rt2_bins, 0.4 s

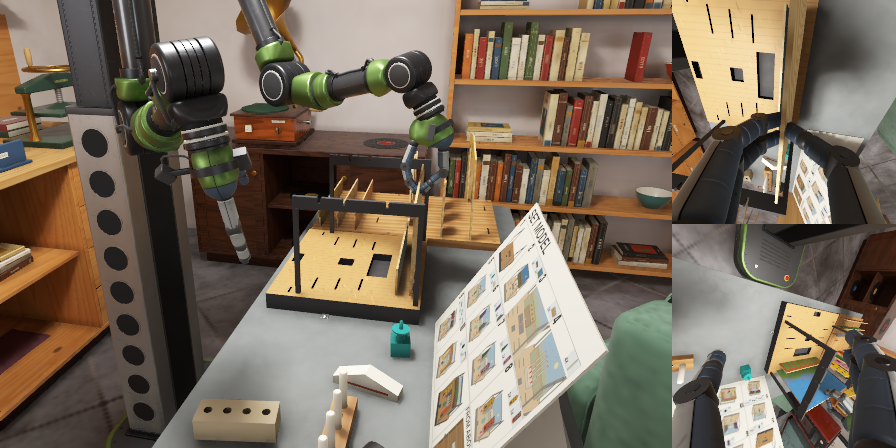R 316 -381 250, 0 56 -83, -35 77 53, 126, tips 0 -75 146, 12 74 147, -12 74 147. L 579 -45 206, -14 -15 -98, 99 -2 -14, 0, tips 0 8 144, 12 -7 145, -12 -7 146. Base. Camera 615 -1064 529, -19 91 -38, 98 21 0

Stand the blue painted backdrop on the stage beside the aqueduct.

0 128 128 128 128 128 128 0 128 128 128 128 128 128 128 128 128 129 128 120 128 130 130 255 128 128 128 128 128 128 128 128 128 128 128 128
